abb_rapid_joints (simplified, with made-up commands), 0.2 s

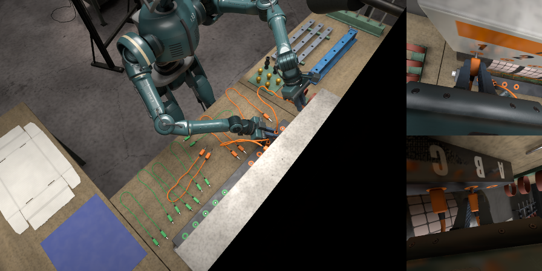R joints 56 21 -75 73 -134 22 15, 627 21 81, 63 61 -48, -70 71 -1, 15. L joints 103 13 -105 59 -96 66 -130, 679 85 267, 51 1 -86, 1 -100 0, 15. Torso joints 396. Base. Camera 873 -577 1134, -40 31 -86, 72 68 -9
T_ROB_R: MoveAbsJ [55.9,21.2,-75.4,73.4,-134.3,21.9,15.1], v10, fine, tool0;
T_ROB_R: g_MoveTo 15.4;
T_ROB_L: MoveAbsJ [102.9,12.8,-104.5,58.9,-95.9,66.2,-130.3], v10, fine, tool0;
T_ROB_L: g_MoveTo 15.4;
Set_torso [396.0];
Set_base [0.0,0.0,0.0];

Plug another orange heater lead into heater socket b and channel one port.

T_ROB_R: MoveAbsJ [56.5,18.6,-79.1,67.0,-128.7,19.9,11.2], v150, fine, tool0;
T_ROB_R: g_MoveTo 0.4;
T_ROB_L: MoveAbsJ [100.5,9.2,-103.7,49.4,-95.8,63.3,-135.8], v200, fine, tool0;
T_ROB_L: g_MoveTo 0.4;
Set_torso [395.1];
Set_base [-0.3,0.0,0.0];
